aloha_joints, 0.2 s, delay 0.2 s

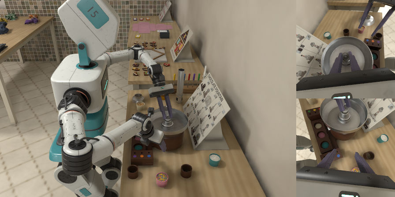R joints 113 75 -120 133 -88 51 -5, 387 -190 131, 25 43 -87, 87 -50 0, 78. L joints 87 42 -88 115 -96 51 7, 459 -2 167, 23 -59 -77, -93 -37 0, 26. Torso joints 330. Base. Camera 336 -1056 910, 1 86 -51, 100 -2 0
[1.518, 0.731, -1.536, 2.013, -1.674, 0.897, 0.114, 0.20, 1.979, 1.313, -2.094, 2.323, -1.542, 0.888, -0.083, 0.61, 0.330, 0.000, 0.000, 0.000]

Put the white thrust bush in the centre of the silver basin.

[1.504, 0.732, -1.544, 2.014, -1.694, 0.886, 0.116, 0.36, 1.979, 1.313, -2.094, 2.322, -1.542, 0.888, -0.083, 0.61, 0.330, 0.000, 0.000, 0.000]
